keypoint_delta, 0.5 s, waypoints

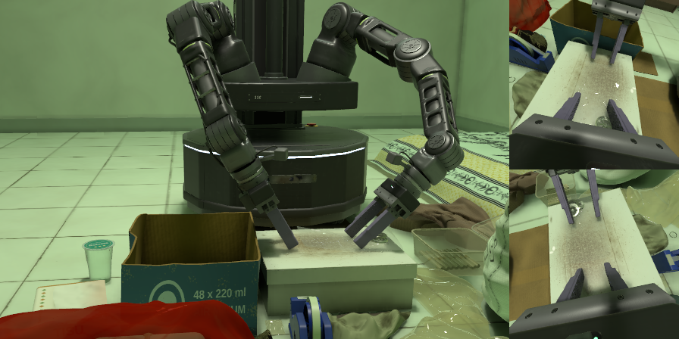R 76 393 1122, 51 86 6, 11 0 -99, 46. L 224 393 1137, -70 70 -8, -12 0 99, 59. Camera 511, 0 21 98, 100 -1 0

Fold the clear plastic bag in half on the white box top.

R500500500 L500502501499502504501502495
